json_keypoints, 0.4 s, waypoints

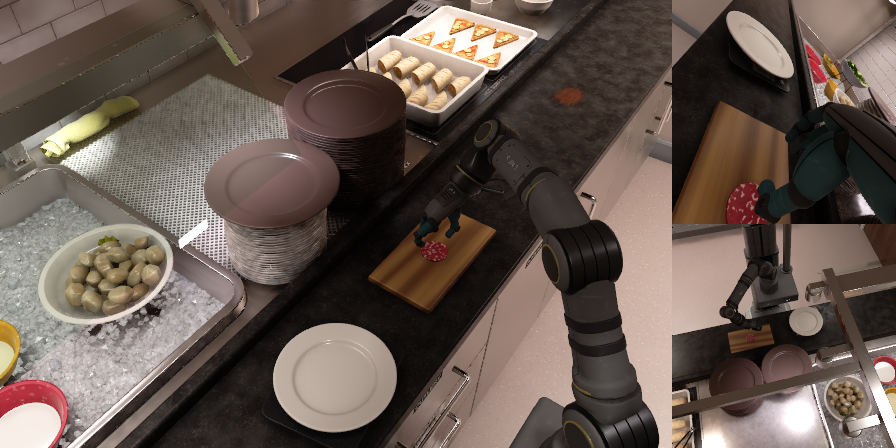R 458 -170 972, 3 9 -100, 41 91 9, 31, tips 13 9 96, 13 70 97, 5 36 60. Camera 81 559 1821, 46 -54 -70, -78 -62 -4
{"arm": {"points": [454.2, -180.2, 1091.9, 447.6, -193.3, 970.1, 468.6, -146.7, 974.8], "thumb": [12.7, 9.3, 95.9], "index": [12.9, 70.1, 96.7], "middle": [5.4, 36.3, 60.1]}}

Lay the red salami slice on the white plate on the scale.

{"arm": {"points": [471.0, -200.4, 1077.6, 459.0, -226.5, 957.6, 482.5, -174.3, 957.6], "thumb": [12.2, 4.9, 96.0], "index": [12.3, 74.0, 96.6], "middle": [5.4, 36.5, 62.4]}}
